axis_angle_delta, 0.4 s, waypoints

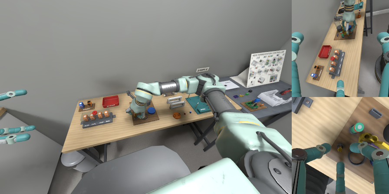R 480 -81 80, 30 17 -94, 1 -99 -17, 43, tips 0 -29 146, 26 15 147, -25 15 146. L 378 278 323, 33 -85 -42, -91 -41 9, 142, tips 0 82 147, 71 -41 147, -71 -41 147. Base. Camera 103 -24 581, 68 -23 -70, -31 -95 0

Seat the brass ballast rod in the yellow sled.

right position: 0.0 -0.1 -2.0; gripper: 4.3; thumb: 0.0 0.0 0.0; index: 0.0 0.0 0.0; middle: 0.0 0.0 0.0
left position: 0.0 0.0 0.0; rotation: 0.68 -0.73 0.01 0.1
base: 0.0 0.0 0.0
